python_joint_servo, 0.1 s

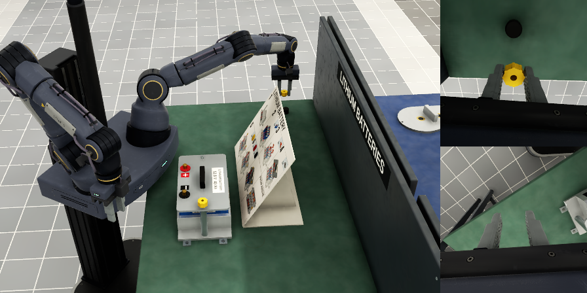R joints 23 -6 7 118 -21 64 -10, 304 -339 1095, 0 0 -100, -4 100 0, 33. L joints 34 59 -63 54 46 70 38, 360 700 916, 1 0 -100, -89 -45 0, 28. Torso joints 584. Base. Camera 1061 -1100 2071, -40 70 -60, 88 47 -3
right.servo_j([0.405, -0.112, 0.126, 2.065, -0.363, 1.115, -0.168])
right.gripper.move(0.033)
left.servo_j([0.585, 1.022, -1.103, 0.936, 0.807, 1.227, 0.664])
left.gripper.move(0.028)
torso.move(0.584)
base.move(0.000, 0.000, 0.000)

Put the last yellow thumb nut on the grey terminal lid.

right.servo_j([0.405, -0.113, 0.126, 2.064, -0.362, 1.116, -0.169])
left.servo_j([0.413, 0.918, -1.147, 1.224, 0.768, 1.123, 0.625])
left.gripper.move(0.000)
